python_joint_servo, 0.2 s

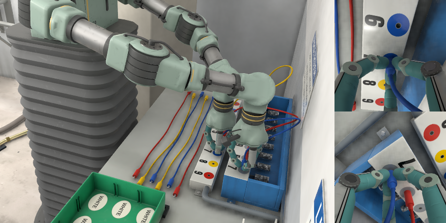R joints 80 18 -96 45 -118 91 66, 647 -203 106, 1 0 -100, -42 91 -1, 7, tips 0 -10 144, 10 7 145, -11 3 144. L joints 73 -10 -95 45 -129 91 70, 552 -86 54, 1 0 -100, 76 65 1, 7, tips 0 12 145, 10 -5 144, -11 -5 145. Torso joints 463. Base. Camera 675 -996 730, -27 81 -52, 94 34 4
right.servo_j([1.398, 0.313, -1.675, 0.780, -2.054, 1.592, 1.143])
right.gripper.move(0.007)
right.move_thumb(0.000, -0.010, 0.144)
right.move_index(0.010, 0.007, 0.145)
right.move_middle(-0.011, 0.003, 0.144)
left.servo_j([1.266, -0.175, -1.655, 0.783, -2.246, 1.587, 1.228])
left.gripper.move(0.007)
left.move_thumb(0.000, 0.012, 0.145)
left.move_index(0.010, -0.005, 0.144)
left.move_middle(-0.011, -0.005, 0.145)
torso.move(0.463)
base.move(0.000, 0.000, 0.000)

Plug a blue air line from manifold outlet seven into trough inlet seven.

right.servo_j([1.363, 0.281, -1.675, 0.707, -2.044, 1.572, 1.109])
right.gripper.move(0.013)
right.move_thumb(0.000, 0.008, 0.133)
right.move_index(-0.015, -0.009, 0.125)
right.move_middle(0.015, -0.009, 0.126)
left.servo_j([1.235, -0.203, -1.658, 0.700, -2.237, 1.563, 1.188])
left.gripper.move(0.013)
left.move_thumb(0.000, -0.008, 0.133)
left.move_index(-0.016, 0.009, 0.126)
left.move_middle(0.015, 0.008, 0.126)
torso.move(0.462)
